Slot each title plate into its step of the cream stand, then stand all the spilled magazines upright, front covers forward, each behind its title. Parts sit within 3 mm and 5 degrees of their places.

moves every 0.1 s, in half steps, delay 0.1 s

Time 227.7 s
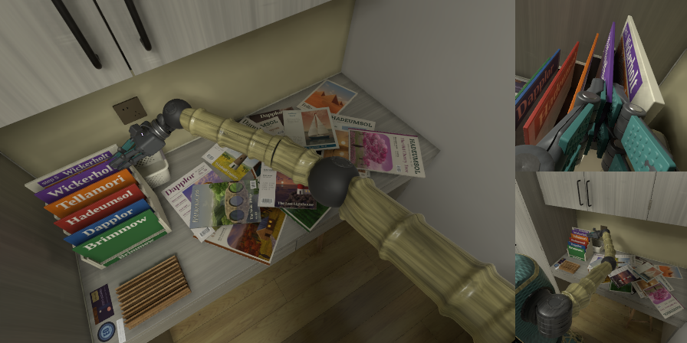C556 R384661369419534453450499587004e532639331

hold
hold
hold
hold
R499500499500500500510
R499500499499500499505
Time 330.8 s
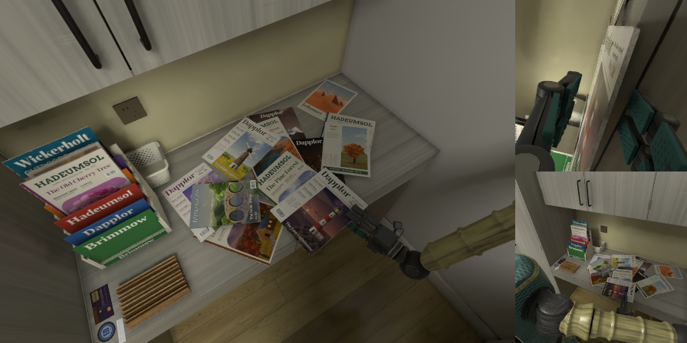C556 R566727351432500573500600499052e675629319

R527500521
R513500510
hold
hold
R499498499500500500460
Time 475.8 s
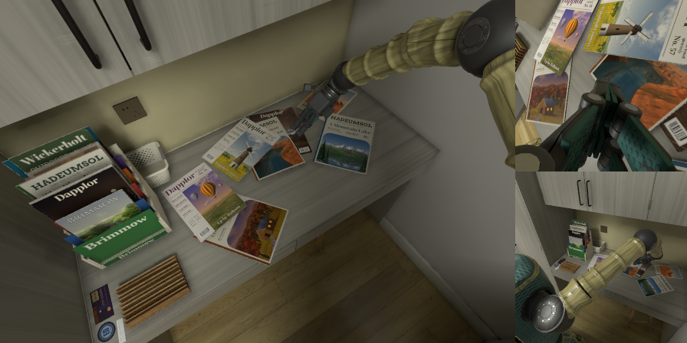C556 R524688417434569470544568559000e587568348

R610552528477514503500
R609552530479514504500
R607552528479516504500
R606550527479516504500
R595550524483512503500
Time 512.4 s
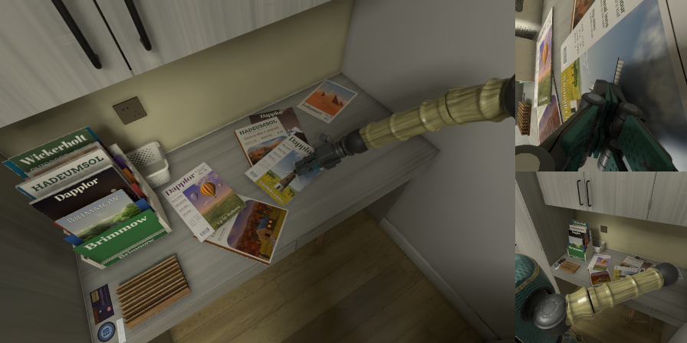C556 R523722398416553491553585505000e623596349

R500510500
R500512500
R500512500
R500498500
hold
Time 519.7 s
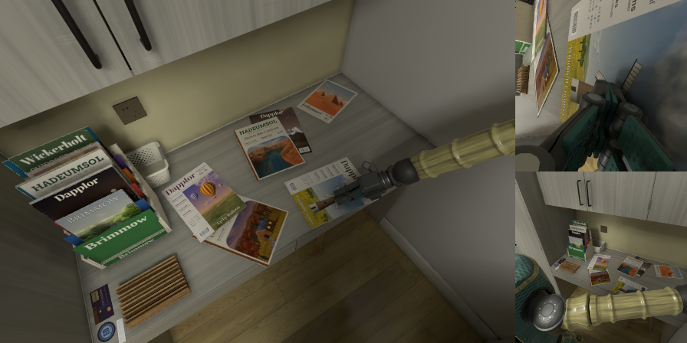C556 R556724366415553492552585505000e658592335

hold
R501504496
hold
hold
R501482496
R504462496500504500540
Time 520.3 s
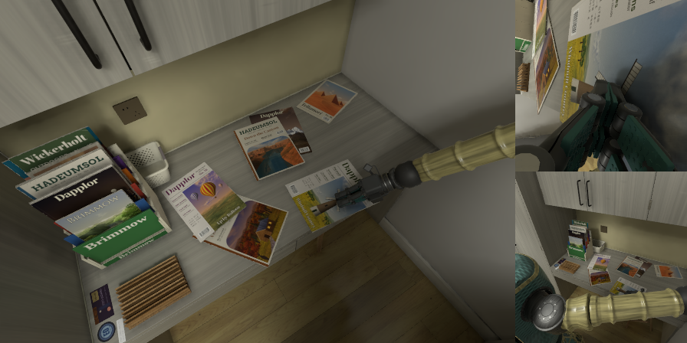C556 R557724364415553492552585505000e659591334

R513458493503516503540
R527470487504530507540
R535482484507540513540e622560410
R540494486507542516500e617576402
R537498486506540511500e593570410
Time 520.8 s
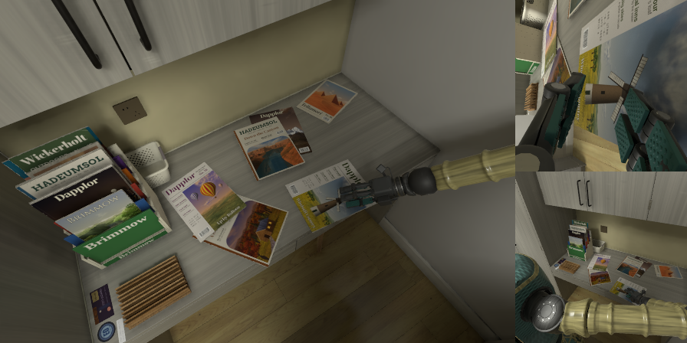C556 R562716362413548511548588497054e679595320

R534498486504536510500e568550424
R530498484506532511500e548540441
R530498484507534510500
R531500486507536510500
R535498487506538511500
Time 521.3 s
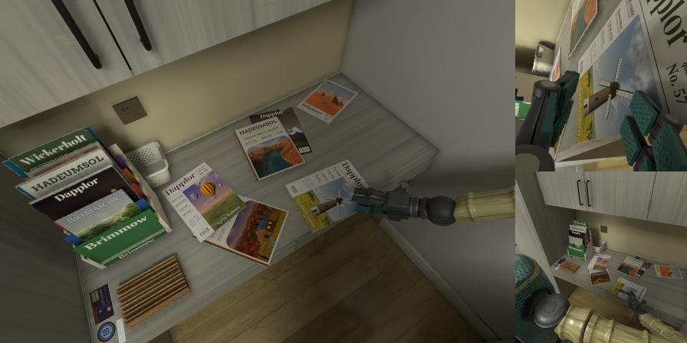C556 R571716358418538542536592487056e696608301

R540500486507542513500
R542500486507546513500
R544500484507548513500
R540508483511544514500
R535522484517538517500
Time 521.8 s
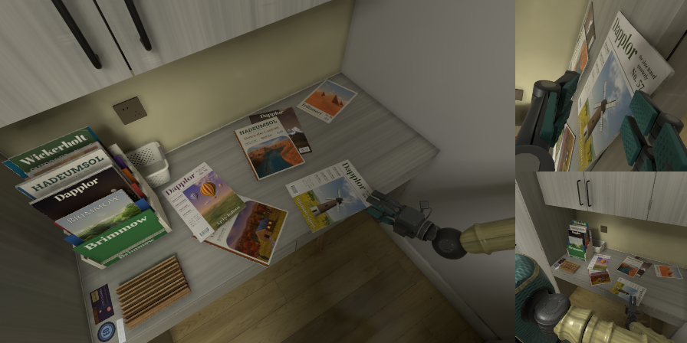C556 R583716355438527574519596481056e698611299

R524540490523526520500
R507556499525512520500
R489550514523504514500
R475528531514500508500
R473508538
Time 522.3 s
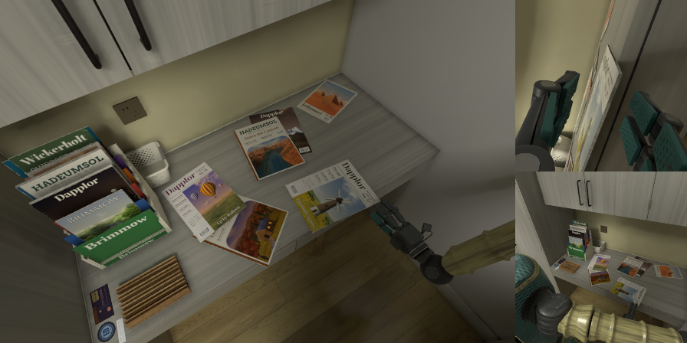C556 R589727354452503588502600498056e681624316

R477500534501500501460
R486500523500500500460
R493500510499500499460
R499498501500500500469
hold
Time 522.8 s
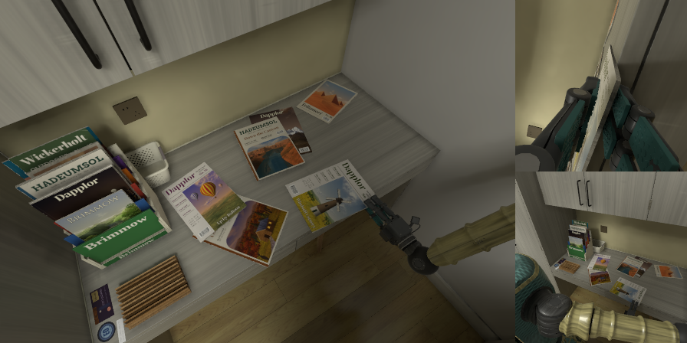C556 R584728361452500588500600500011e675626320

hold
R499498499
hold
hold
R497482508503496494500
R497462520508492486500
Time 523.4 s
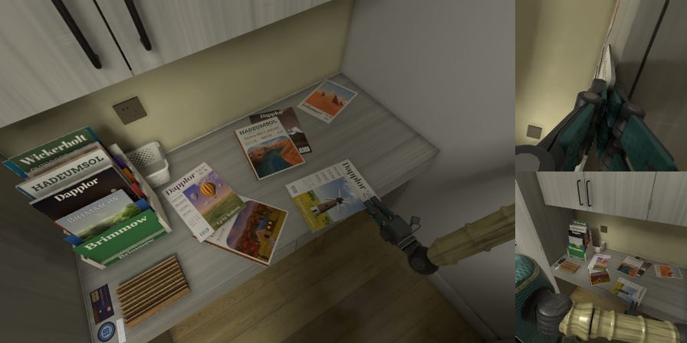C556 R584728361452500588500600500003e675626320

R500440531514488477500
R499426538517484472500
R496416544520480469500
R491410545523480469500
R484412541525480469500
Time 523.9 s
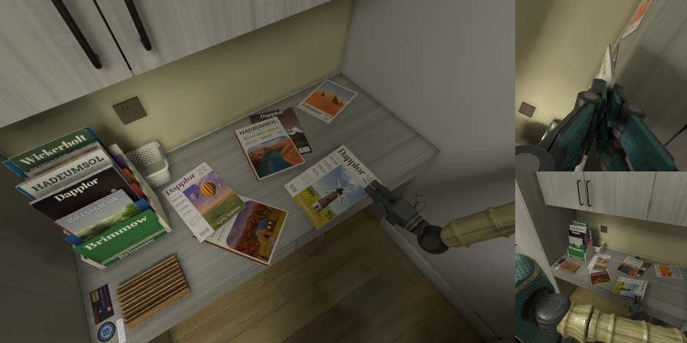C556 R583710371439503579526595516003e690611308

R477414534528478469500
R472416528530478470500
R469420523528478472500
R465426513530480473500
R463430506534480475500
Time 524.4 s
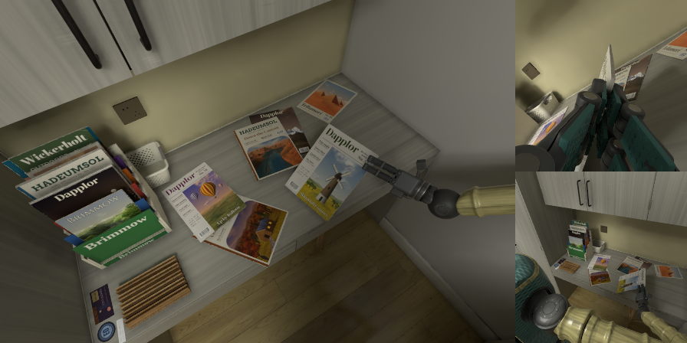C556 R577690379426507567546578543003e699606298

R458432500535478476500
R456432499534478477500
R452424503533478479500
R448414513533480482500
R445410518530482484500
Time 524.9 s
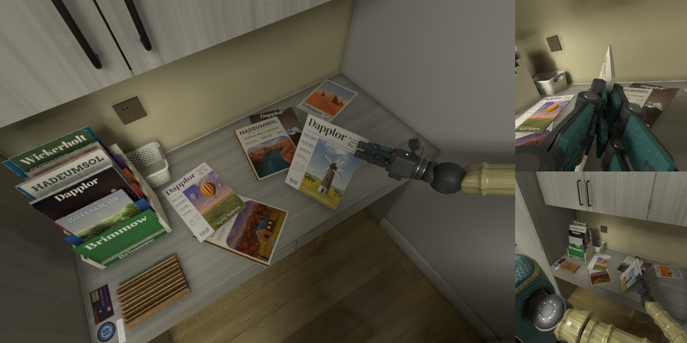C556 R565671380415508553550547573003e702605294

R442408521525482489500
R435412520520482494500
R425420518514482503500e462468552
R412430514506482511500e446462565
R402440510494480517500e431458575
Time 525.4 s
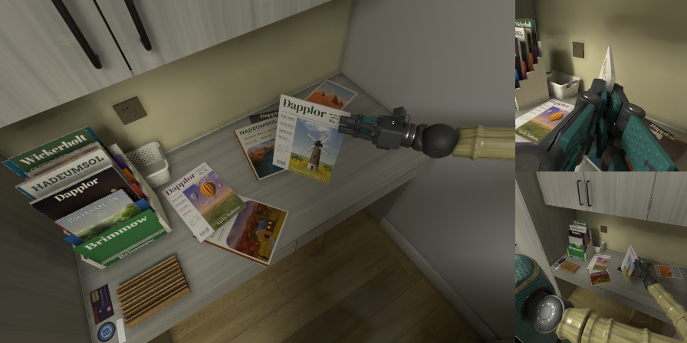C556 R548647385408507538539525589003e695598303

R394444504487480521500e418458579
R390452503484478524500e408462581
R390456503486478523500e402468578
R390460500489476520500
R390460500496474516500
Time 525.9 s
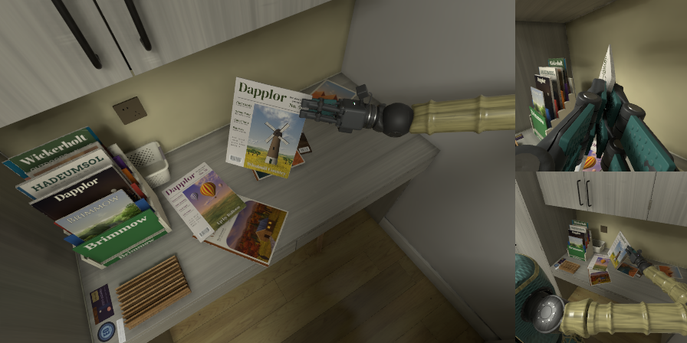C556 R519633387402492519514540591003e671587325

R388464499503472511500
R385466499511470508500
R387468497517470506500
R388472496521470501500
R391474496525468500500
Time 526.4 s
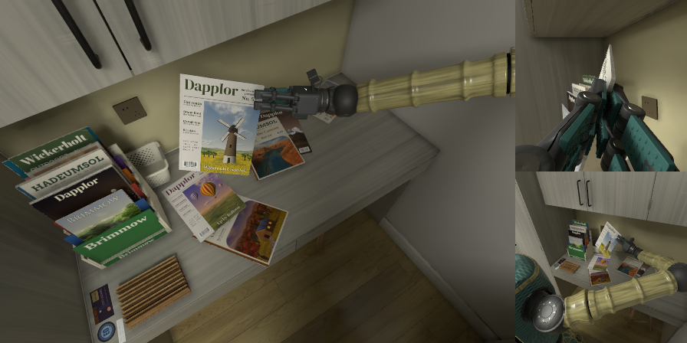C556 R488624387402483489484535592003e638578342

R395476497530470499500
R401480497530472499500
R414482496527474499500
R428486496523478497500
R449490497516486499500
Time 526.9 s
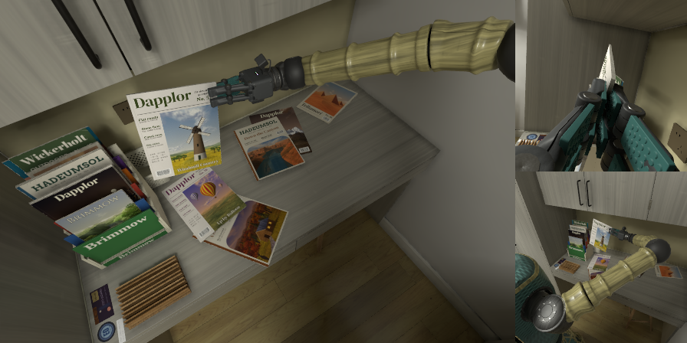C556 R461618387410493457457512589003e602571348

R467492499510492501500
R486494500504496501500
hold
hold
hold
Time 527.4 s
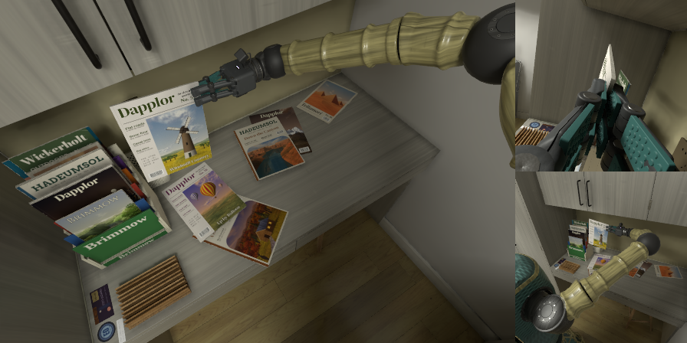C556 R453617386414499449449504586003e591570348

R486498489501496501500
R473498479501494501500
R463498475
R462498476499498501500
R462498476
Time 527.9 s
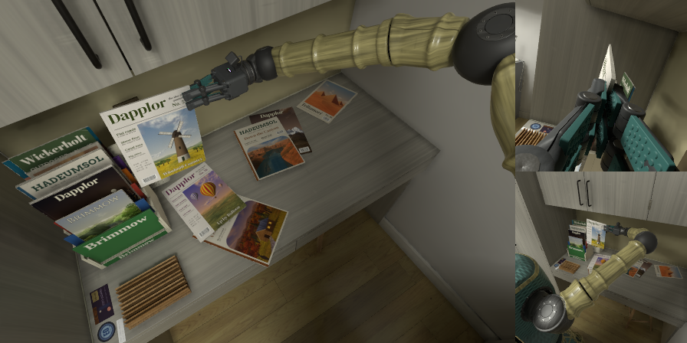C556 R447617382415499447447504585003e587570348

R462498476
R459498473
R458500472
R451500467
R443500463497500503500
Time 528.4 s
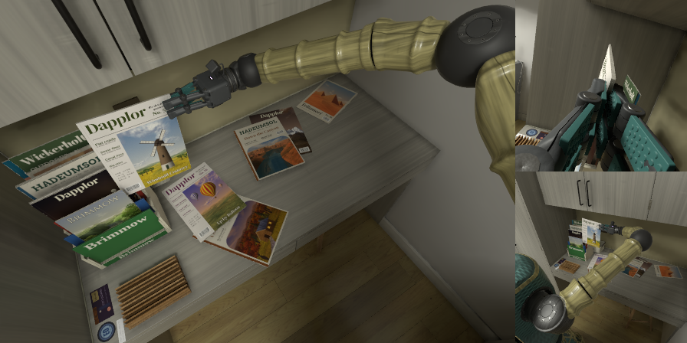C556 R436617376415499447447504584003e579570347

R439502462
R438502463499500504500
R435498460499502504500
R432498458497502503500
R431498456497500503500
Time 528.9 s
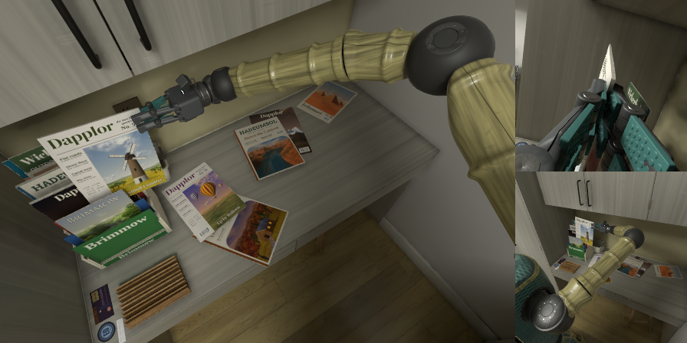C556 R419617365415497447447504585003e568573346

R431498456
R436498462499500504500
R446498466
R460498475
R475498483
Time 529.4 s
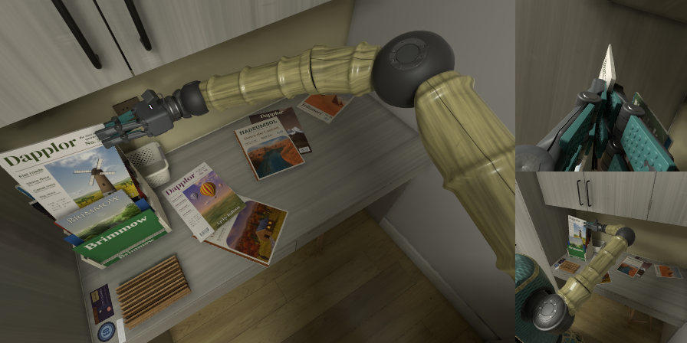C556 R401617355416495447446503584003e555576344

R487498490
hold
hold
hold
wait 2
R496512504
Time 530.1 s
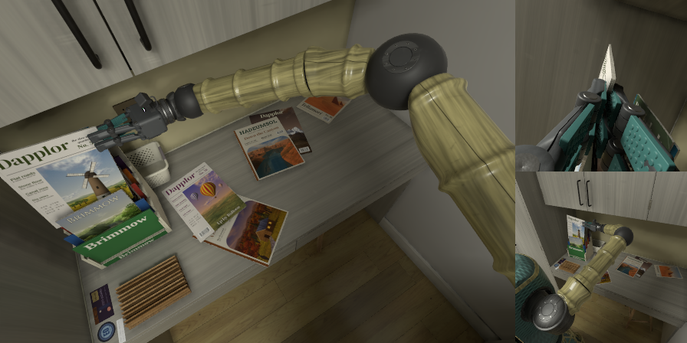C556 R399617353416495447446504584003e552576343

R492528511499502501500
R494542508
R499548501
R501552496
R503550497
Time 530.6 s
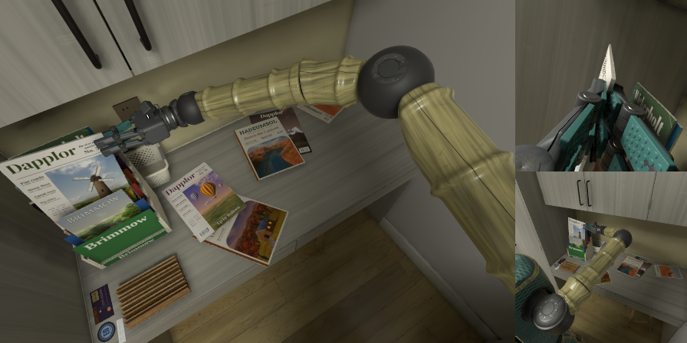C556 R398626355415495447447504585003e550582343

R503542500
R506528503
R508520503
R510516504
R506524503
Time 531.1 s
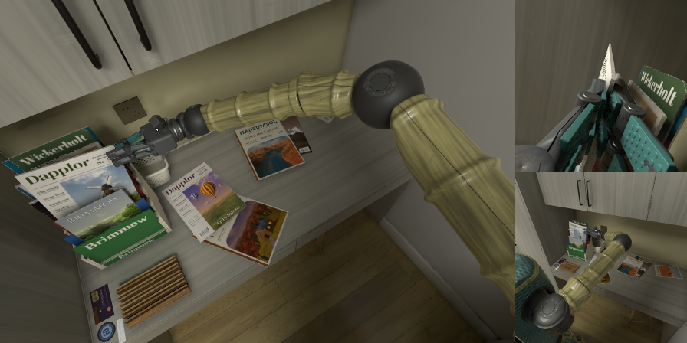C556 R399636355415495447447504585003e549589344

R501536499500500500500
R494544494500500497500
R490544490500500497500
R490538490503500497500
R492530492503500497500
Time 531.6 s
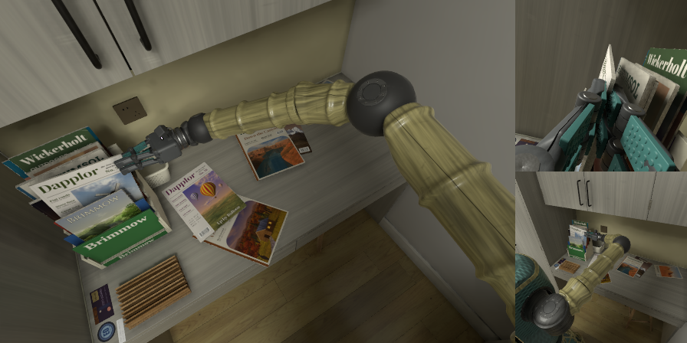C556 R399646355415497447447504585003e547594343

R496516496
hold
hold
R500498497
hold
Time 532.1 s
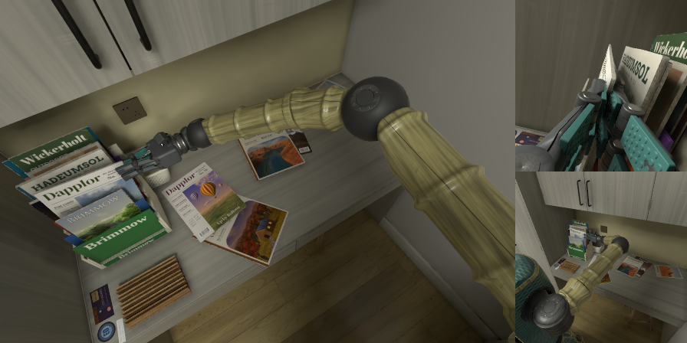C556 R398651354415499447447504585003e545596343

hold
R500502500
R500506500
R501510499
R501510499
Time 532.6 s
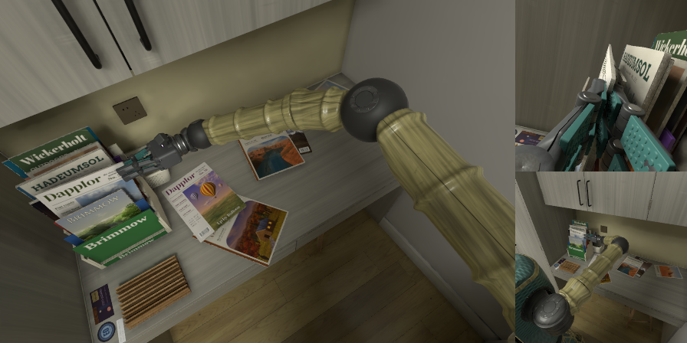C556 R398652354415499447447504585003e545596343

R500508500
R499508499
R499510499
R500510500
R501498499
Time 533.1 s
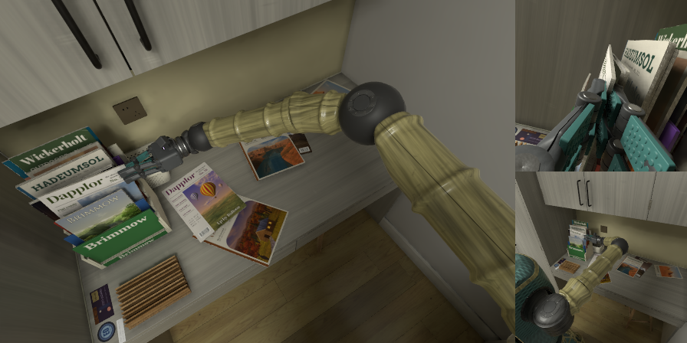C556 R398654354415499447447504585003e545598343

hold
hold
hold
hold
hold
R500500500500500500515
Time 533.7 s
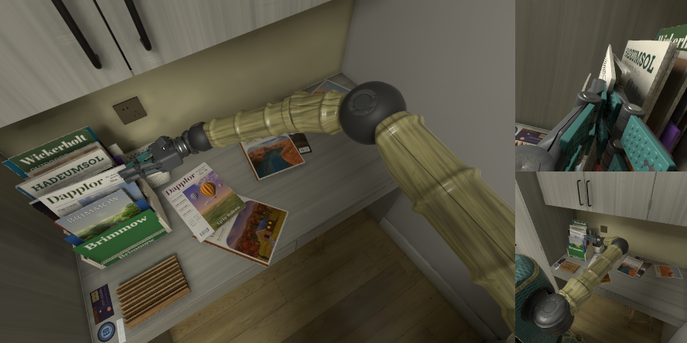C556 R398654353415499447447504585003e545598343

hold
R500500500
hold
R506500503501500499500
R520500511504500493500
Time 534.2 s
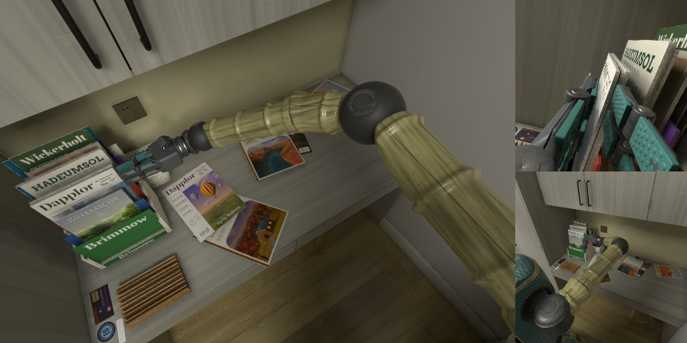C556 R398654354415499447447504585018e545598343

R537498523506500489537
R551498531510500484500
R557502537513500482500
R555500535510498482500
R548500531508498483500
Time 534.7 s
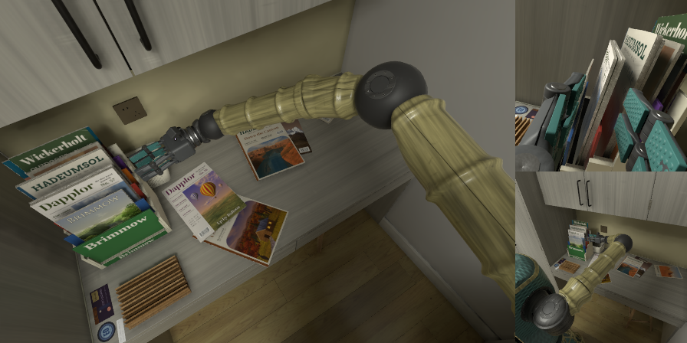C556 R408654360415513448448504585055e551588344

R537500523507500487500
R523500514504500493500
R508500506
hold
R499500499501500499500
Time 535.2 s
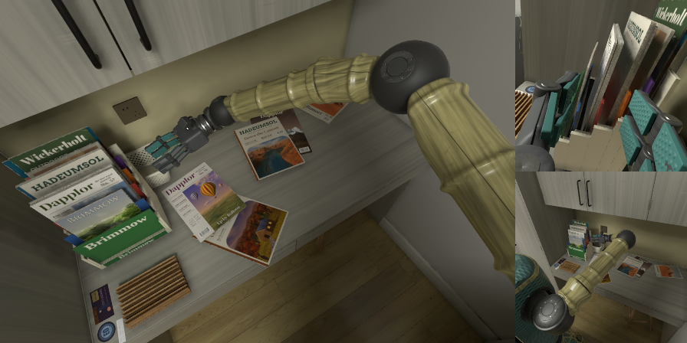C556 R417654366417523449448505585055e555580345

hold
hold
R511508508493504496460
R524518521486510489460
R541526535479516484460
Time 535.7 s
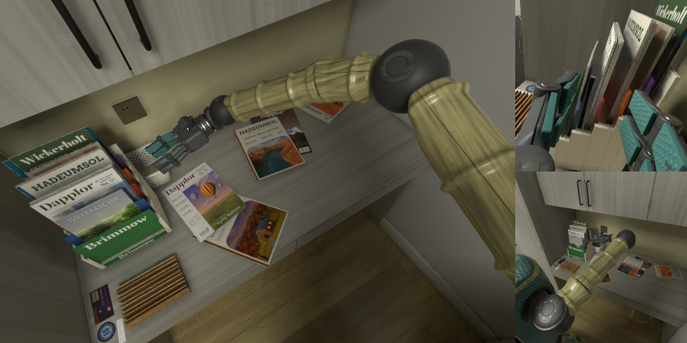C556 R418655366417524449449507586055e556580345

R552532544473520482460
R561540552469524477483
R566544558465526473500
R572546558465528473500
R574548557466528475500
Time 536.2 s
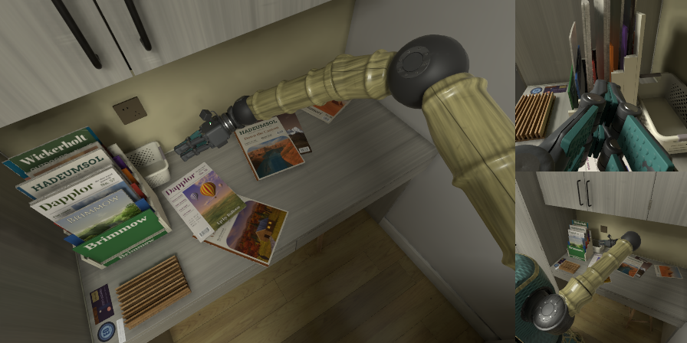C556 R433665379413528459471538588000e564580347

R575550558466528475500
R578552558465530473500
R579554557467530473500
R582554557467530473500
R586556558467532473500
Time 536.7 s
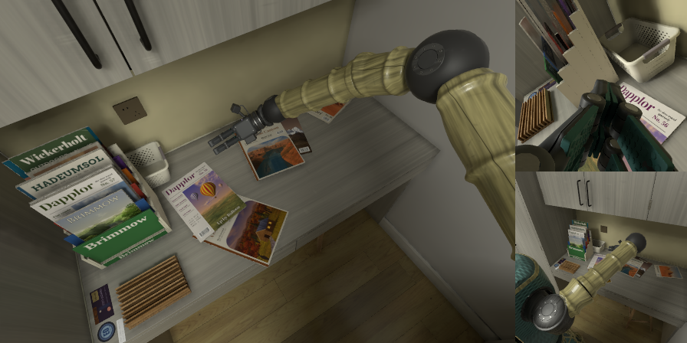C556 R454679395412539472507568573000e571579348

R588560557470532473500
R589562555470532473500
R590562557470534473500
R592562555470534473500
R590562554470532473500
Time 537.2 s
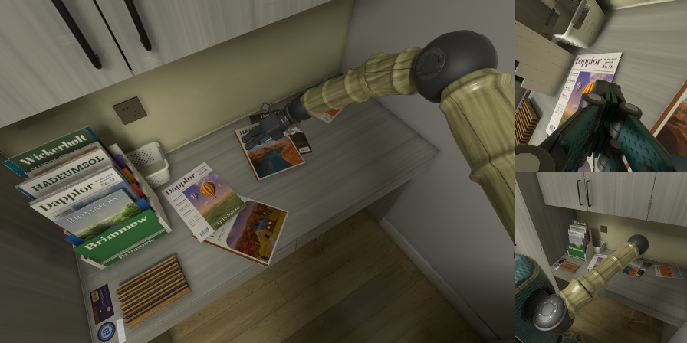C556 R478696411417554485544580541000e575581349

R579558548476528476500
R561556538480522480500
R541554524486516486500
R523550514493508493500
R510544504499504496500
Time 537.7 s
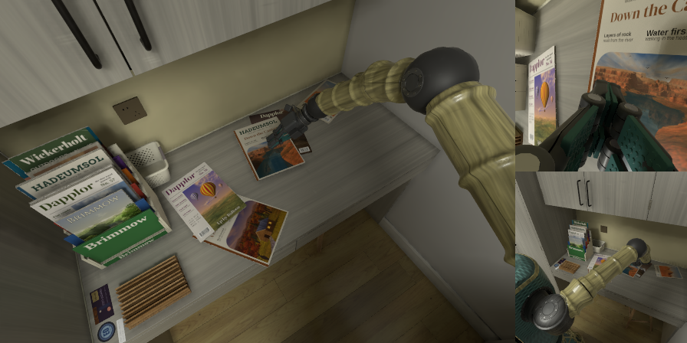C556 R498712423426566490565575511000e572589350

R503536500
R499518499
R499506499500500500500
hold
R499500499
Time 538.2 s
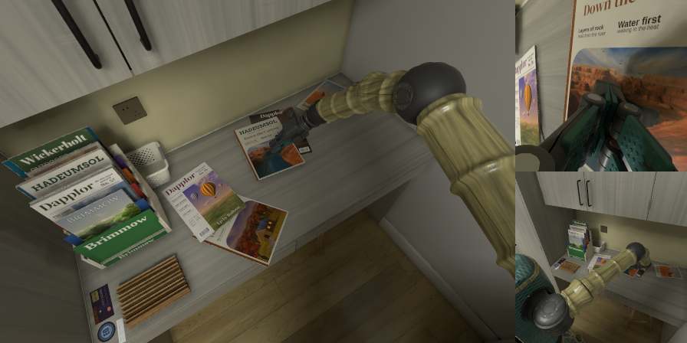C556 R500720424427567490567574509000e571595350

hold
hold
R499500499
R500506500
R500510500
R500510500
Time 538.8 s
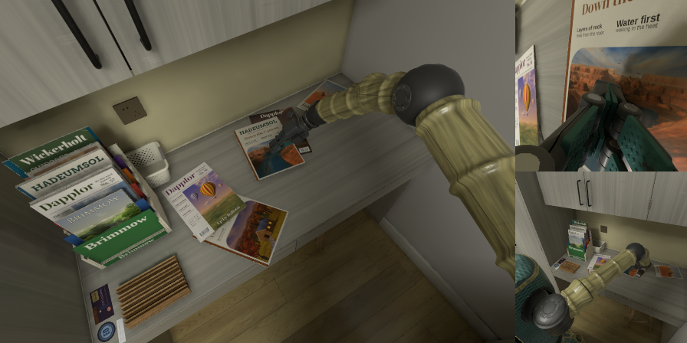C556 R500721424427567490567574509000e571596350

R499508499
R499510499
R499510499
R500510500
R500512500
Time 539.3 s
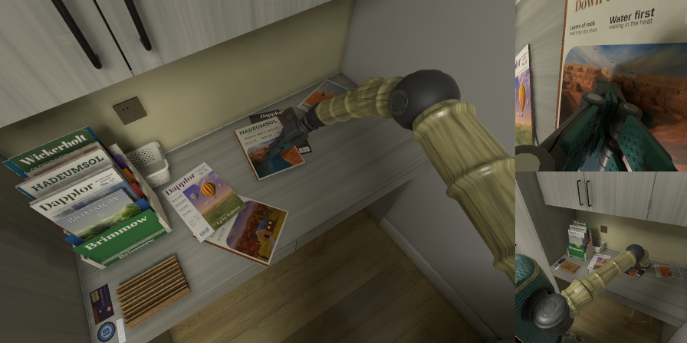C556 R499723424427567490567574509000e571599350

R500498500
hold
R500500500
hold
hold
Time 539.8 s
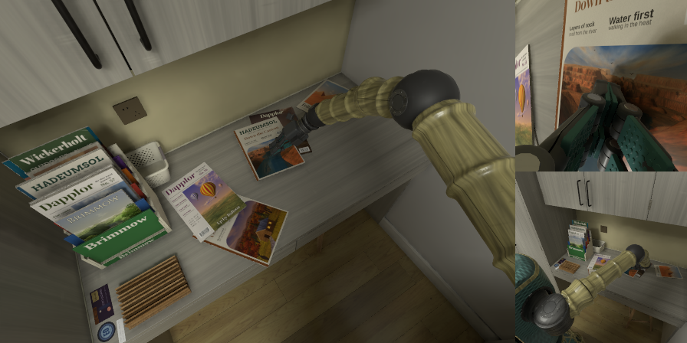C556 R499723424427567490567574509000e571599350

hold
R499502499
R499510499
R499514499
hold
R506514494
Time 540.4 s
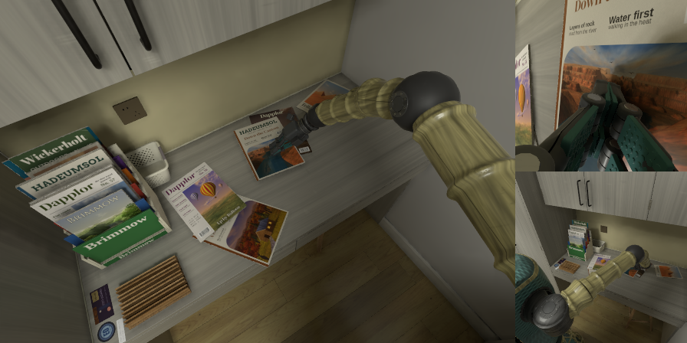C556 R499724424426567491566574509000e571600350

R518512482
R533512465
R542512455
R544512456
R542512458
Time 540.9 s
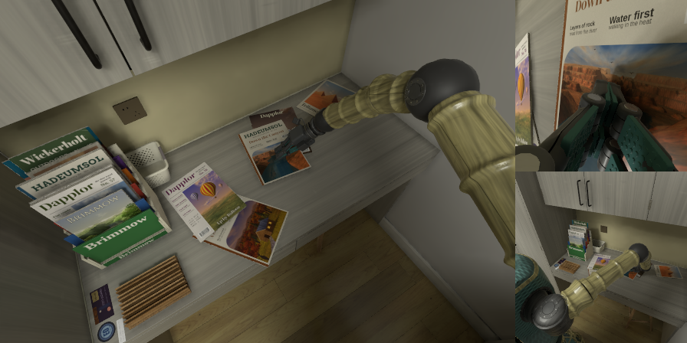C556 R506724417426567491566575509000e577594351

R544512456
R544512453
R542512455
R544510456
R544510456
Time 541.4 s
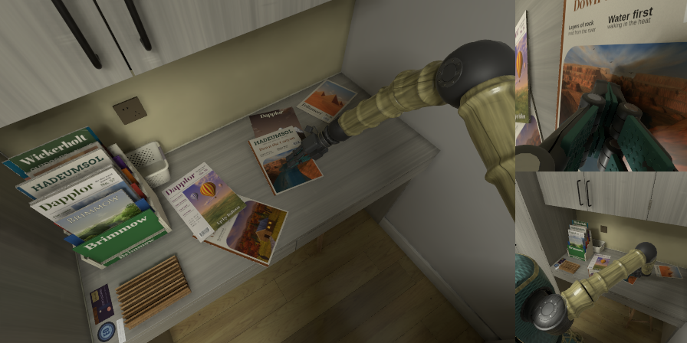C556 R517724407426567491566575509000e588586351

R544510456
R541510456
R542510458
R542508455
R544510456
